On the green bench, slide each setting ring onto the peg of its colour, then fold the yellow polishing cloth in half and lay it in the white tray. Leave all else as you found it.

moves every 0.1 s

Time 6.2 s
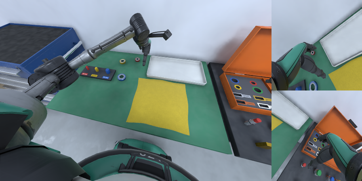C556 R627569288500600499524501597096t515488623i521606624m504606625r487607622l472604602e617498184 L513582361500600500477500403096t515512623i521394624m504394625r487393622l472396602e432554303 E514548

hold
hold
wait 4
Ri501500500r500492501l500499501
Ri502500500m501500500r500462496l502480507
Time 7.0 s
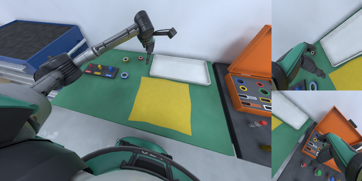C557 R629569284500600499527501596096t515488623i521606624m504606625r487607622l472604602e616497180 L518582361500600500474500403096t515512623i521394624m504394625r487393622l472396602e434553305 E516549

Rm502500500r502437471l505448499
Ri502500500m502500500r502445450l507437472
Rr502472451l505457452
Rr501495472
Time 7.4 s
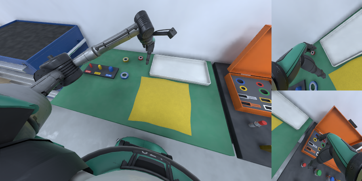C557 R629569284500600499527501596096t515488623i523605624m506606625r489541585l478544591e616497180 L518582361500600500474500403096t515512623i521394624m504394625r487393622l472396602e434553305 E516549

Rl500500481
Rr500501497
Rr500500498l501500498
Li501500500r500508501l500501501
Li502500500m501500500r500538496l502520507
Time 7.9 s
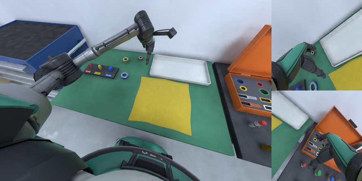C557 R630569284500600499527501596096t515488623i524605624m506606625r490540567l479539560e616497180 L518582361500600500474500403096t515512623i521394624m504394625r488395622l472396602e434553305 E516549

Lm502500500r502563471l505552499
Li502500500r502555450l507563472
Lr502529451l505543453
Lr501506472l502516460
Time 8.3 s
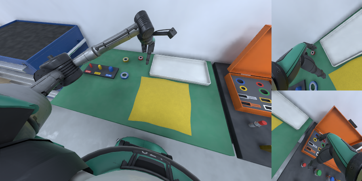C557 R630569284500600499527501596096t515488623i524605624m506606625r490540566l479539560e616497180 L518582361500600500474500403096t515512623i524395624m506394625r490460577l479461580e434553305 E516549

Ll500500483
Lr501499497l501500497
L499501505t500495501i500509501m500506500r500499498l501499497
L496504513500502500500t500489501i500514501m500511500
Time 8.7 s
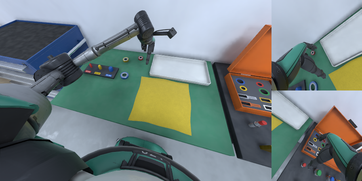C557 R629569284500600499527501596096t515488623i524605624m506606625r490540566l479539560e616497180 L518582362500600500474499403096t515511623i524397625m506395625r490460567l479462562e435553306 E516549

L493507522500503500500t500489501i500514500m500512500
L490510531500503500500t500487500i500511500m500512500
L489512539500503499500t500487500i500511500m500512500
L488514545501504499500t500488500i500506500m500512500
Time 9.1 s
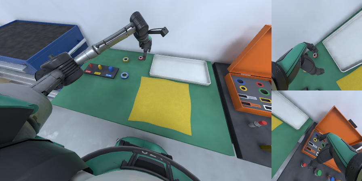C557 R629569284500600499527501596096t515488623i524605624m506606625r490540566l479539560e616497180 L514586374500600499470499405068t515496624i524414625m506411625r490460566l479461560e436553306 E516549

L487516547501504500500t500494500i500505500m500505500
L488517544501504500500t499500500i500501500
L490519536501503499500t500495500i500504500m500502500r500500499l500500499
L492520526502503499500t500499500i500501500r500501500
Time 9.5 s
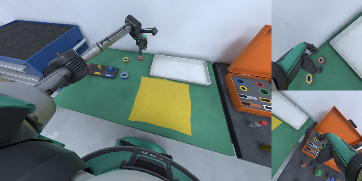C557 R629569284500600499527501596096t515488623i524605624m506606625r490540566l479539560e615497180 L509594393500600498464499407057t515490624i524419625m506416625r490460566l479461560e443552307 E516549

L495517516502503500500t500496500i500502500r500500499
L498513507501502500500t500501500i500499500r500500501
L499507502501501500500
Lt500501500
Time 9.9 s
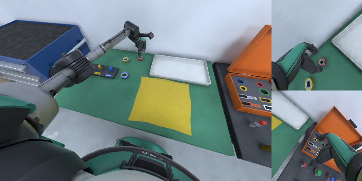C557 R630569284500600499527501596096t515488623i524605624m506606625r490540566l479539560e616497180 L507600397500600499461500408053t515487624i524420625m506419625r490460566l479461559e446552307 E516549

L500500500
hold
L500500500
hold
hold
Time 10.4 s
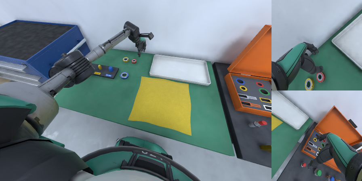C557 R629569284500600499527501596096t515488623i524605624m506606625r490540566l479539560e616497180 L507600397500600500461500408054t515488624i524419625m506419625r490460566l479461559e446553307 E516549

L494501496
L488502493
L483502490
L481502488e473503495
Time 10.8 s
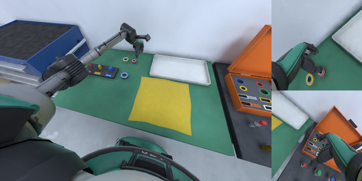C557 R629569284500600499527501596096t515488623i524605624m506606625r490540566l479539560e616497180 L502601394500600501461500408054t515488624i524419625m506419625r490460566l479461559e440555306 E516549

L477504487
L476506486
L483513490
L491518495
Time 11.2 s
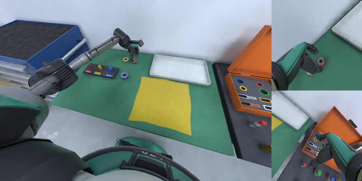C557 R630569284500600499527501596096t515488623i524605624m506606625r490540566l479539560e616497180 L494605389500600501461501408054t515488624i524419625m506419625r490460566l479461559e429557303 E516549

L497518498
L499515499
L500510500
L500507500
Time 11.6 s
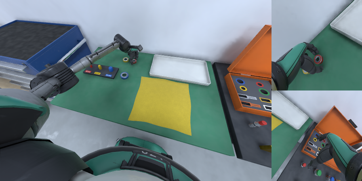C557 R629569284500600499527501596096t515488623i524605624m506606625r490540566l479539560e616497180 L493611389500600500461500408054t515488624i524419625m506419625r490460566l479461559e429559301 E516549

hold
hold
Lt500497500i500503500m500503500
Lt500492500i500508500m500508500
Lt500488500i500512500m500512500
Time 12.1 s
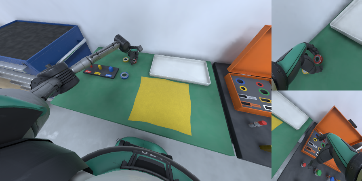C557 R630569284500600499527501596096t515488623i524605624m506606625r490540566l479539560e616497180 L493611389500600500461500408047t515486624i524424625m506423625r490460566l479461559e429559301 E516549

Lt500488500i500512500m500512500
Lt500489500i500505500m500505500
Lt501499499
Lt501491498i499503499m500503498r500500498l500500499
Lt502483496i499508498m500508497r500500497l501500497
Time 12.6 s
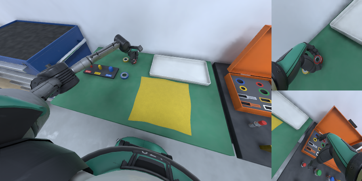C557 R630569284500600499527501596096t515488623i524605624m506606625r490540566l479539560e616497180 L493611389500600500461500408034t515480625i524431626m506430626r490460566l479461559e429559301 E516549

L500499500t502480495i499509497m500509496
L500493500t502478495i499511498m500510497r500500497
L500484500m500511497r500500497l501500498
L500473500i498511498l500500498
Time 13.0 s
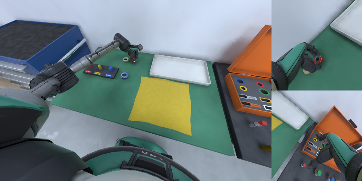C557 R629569284500600499527501596096t515488623i524605624m506606625r490540566l479539560e616497180 L493609388500600500461500408031t515477624i524432626m506431625r490460562l479461556e428559301 E516549

L499464500500499500500t501480495i498511497r500500497l500500498
L492456499500498500500r500500497l500500498
L484454497500497500500e484482502
L469465494499496500500r500499497l500499498
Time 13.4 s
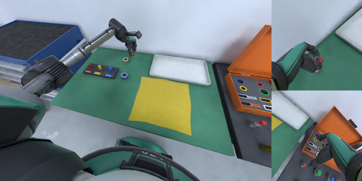C557 R629569284500600499527501596096t515488623i524605624m506606625r490540566l479539560e615497180 L490591388500600501464501407031t515478624i524432626m506432625r490460559l479461553e424553303 E516549

L456479492499496500500
L448491491499495500500
L446497490500495500500
L445499490500495500500r500499499l500499499
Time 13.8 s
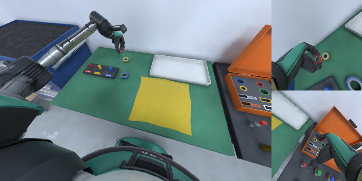C557 R630569284500600499527501596096t515488623i524605624m506606625r490540566l479539560e616497180 L469586384500600501470501405031t515478624i524432626m506432625r490459557l478460552e409550295 E516549

L446499490499495500500
L446499490499494500500
L447500491500494500500r499498499
L447500491500495500500
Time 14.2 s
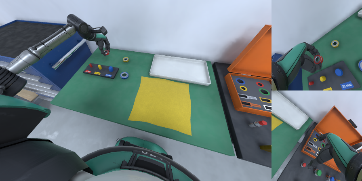C557 R630569284500600499527501596096t515488623i524605624m506606625r490540566l479539560e616497180 L446585380500600501478501402031t515478624i524432626m506432625r490458556l478459551e395546284 E516549

L447499491499495500500
L451499491499495500500
L456500492500496500500
L464502493500496500500
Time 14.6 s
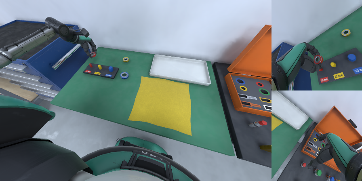C557 R630569284500600499527501596096t515488623i524605624m506606625r490540566l479539560e616497180 L425586376500600500485500401031t515478624i524432626m506432625r490457556l478459551e386538274 E516549

L473504495499496500500
L483505497
L491504499
L496502499
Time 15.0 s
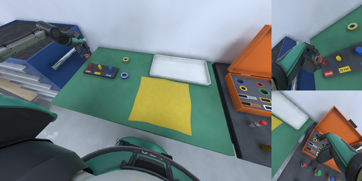C557 R629569284500600499527501596096t515488623i524605624m506606625r490540566l479539560e616497180 L416588374501600500489500401031t515478624i524432626m506432625r490457556l478459551e384536271 E516549

hold
hold
hold
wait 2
L499509499t500479494
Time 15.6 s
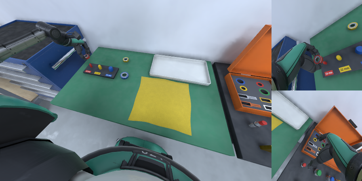C557 R630569284500600499527501596096t515488623i524605624m506606625r490540566l479539560e616497180 L416588374500600500489500401031t515478624i524432626m506432625r490457556l478459551e384536271 E516549

L498518498
L498522498
L498520499
L499516500501500500500
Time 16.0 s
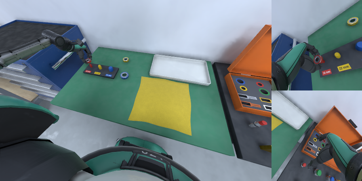C557 R630569284500600499527501596096t515488623i524605624m506606625r490540566l479539560e616497180 L415596373500600499488499401031t514478624i524432625m506432625r490457556l478459551e384537270 E516549

L500511500
L501509499
L500508500
L500509500
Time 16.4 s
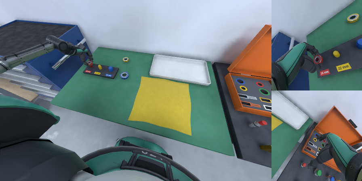C557 R630569284500600499527501596096t515488623i524605624m506606625r490540566l479539560e616497180 L415601374500600500489500401031t514478624i524432625m506432625r490457556l478459551e384538271 E516549

L500510500
L500509499
L500507499
L500505500t503480495
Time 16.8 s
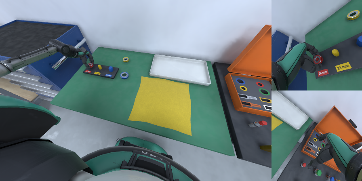C557 R630569284500600499527501596096t515488623i524605624m506606625r490540566l479539560e616497180 L415605374500600500488500401030t514477624i524432625m506432625r490457556l478459551e384539271 E516549

L500503500e501498503
L500501500
hold
hold
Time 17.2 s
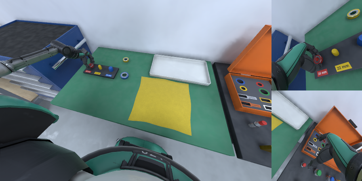C557 R630569284500600499527501596096t515488623i524605624m506606625r490540566l479539560e616497180 L415606374500600500488500401031t515478624i524432625m506432625r490457556l478459551e384539271 E516549

Lt501489498i500505499m500505498
Lt499500500i500501500m500501500
Lt500501500i500499500m500499500
Lt500501500i499498500m500498500
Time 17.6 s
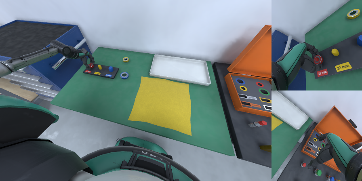C557 R630569284500600499527501596096t515488623i524605624m506606625r490540566l479539560e616497180 L415606374500600500488500401034t514480624i524431626m506431626r490457556l478459551e384539271 E516549

Lt501501500i500498500m500498500
L500500499t500502500i500497500m500497500
Lt501508500i500491500m500491500r500501504l500500502
Lt500512500i500486500m500487500l500501503
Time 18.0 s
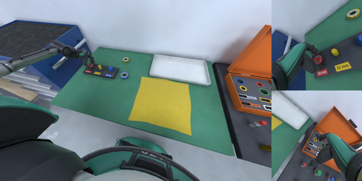C557 R630569284500600499527501596096t515488623i524605624m506606625r490540566l479539560e616497180 L415606374500600500488500401045t515484624i524425626m506424626r490458558l478459552e384539271 E516549

Li500487500m500488500r500502507l501502506
Lt500505500r500500504
Lr500499503l500500503
Lr500500502l500500502
hold
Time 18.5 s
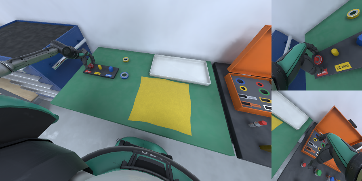C557 R630569284500600499527501596096t515488623i524605624m506606625r490540566l479539560e616497180 L415606374500600500488500401062t515492624i524415626m506415626r490458563l478460557e384539271 E516549

hold
Lr500501501l501500501
L500499500
L500497500r500501501
L500493500r500500501l500500501
L500487500r500500501
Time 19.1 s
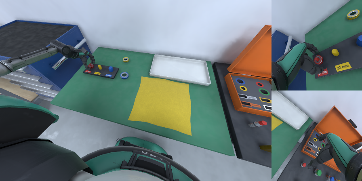C557 R630569284500600499527501596096t515488623i524605624m506606625r490540566l479539560e616497180 L415605374500600500488500401062t515492624i524414626m506415626r490460565l479461559e384539271 E516549

L501479500
L508474502
L519472506
L532478510500501500500
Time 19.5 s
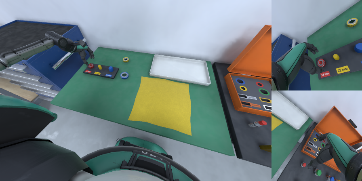C557 R630569284500600499527501596096t515488623i524605624m506606625r490540566l479539560e616497180 L417596374500600500489500401062t515492624i524414626m506415626r490460566l478461560e385538272 E516549

L543488513500502500500
L548496515500502501500
L550499516500503501500
L550500516500503500500
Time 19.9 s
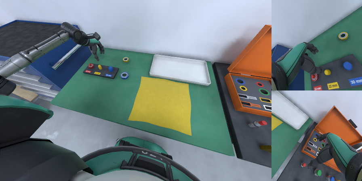C557 R629569284500600499527501596096t515488623i524605624m506606625r490540566l479539560e616497180 L436592380500600500486500401062t515492624i524414626m506415626r490460566l478461560e393546283 E516549

L550501515500503500500
L550501515500502500500
L550501515501502500500e534507525
L548502515501503500500
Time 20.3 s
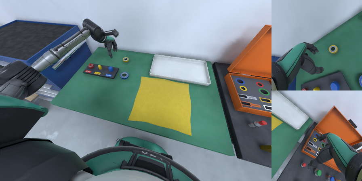C557 R630569284500600499527501596096t515488623i524605624m506606625r490540566l479539560e616497180 L458592387500600499482499402062t515492624i524414626m506415626r490460566l478461560e408551294 E516549

L545505514501503500500
L537510511501502500500
L526514508501502500500
L515515505500502500500
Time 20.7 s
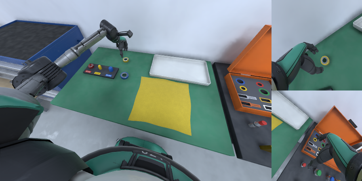C557 R629569284500600499527501596096t515488623i524605624m506606625r490540566l479539560e615497180 L476597393500600500478500402062t515492624i524414626m506415626r490460566l478461560e421554301 E516549

L507512502
L502507500
hold
hold
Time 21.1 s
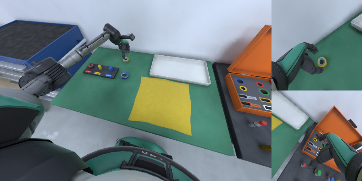C557 R630569284500600499527501596096t515488623i524605624m506606625r490540566l479539560e616497180 L478600394500600500477500403062t515492624i524414626m506415626r490460566l478461560e423555301 E516549

hold
L500500500
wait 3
L499505500
L497512500
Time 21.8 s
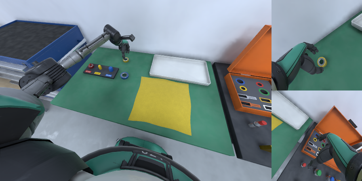C557 R630569284500600499527501596096t515488623i524605624m506606625r490540566l479539560e616497180 L478602394500600500477500403062t515492624i524414626m506415626r490460566l478461560e423555301 E516549

L497517500
L497519499
L498518500
L498514500
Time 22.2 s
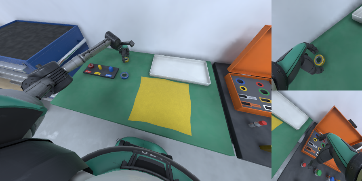C557 R630569284500600499527501596096t515488623i524605624m506606625r490540566l479539560e616497180 L477610394500600500477500403062t515492624i524414626m506415626r490460566l478461560e423558300 E516549

L499510500
L500506500
L500503500
hold
hold
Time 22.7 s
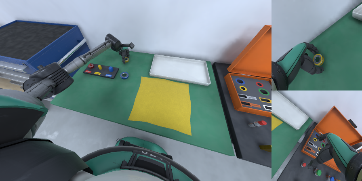C557 R630569284500600499527501596096t515488623i524605624m506606625r490540566l479539560e616497180 L477612394500600500477500403062t515492624i524414626m506415625r490460566l478461560e424559300 E516549

L500496499m501500500
L500490499
L500482500
L500478500
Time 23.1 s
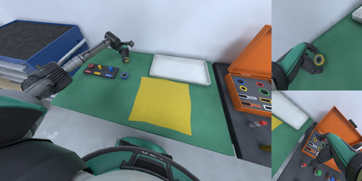C557 R629569284500600499527501596096t515488623i524605624m506606625r490540566l479539560e616497180 L477608394500600500477500403062t515492624i524414626m507415625r490460566l478461560e423558300 E516549

L500482500e496491502
L500489500m499500500
L500494500
hold
